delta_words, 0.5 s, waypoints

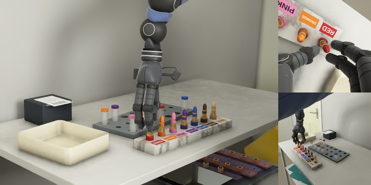R 33 396 1269, -4 98 -18, -32 -18 -93, 16, tips 0 -21 176, 15 22 178, -15 13 175. Camera 472, 1 24 97, 100 -2 0

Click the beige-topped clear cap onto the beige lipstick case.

R left 4 up 43 away 53 tipaway 2 ccw 10 open 7t500497501i500500500m500509503
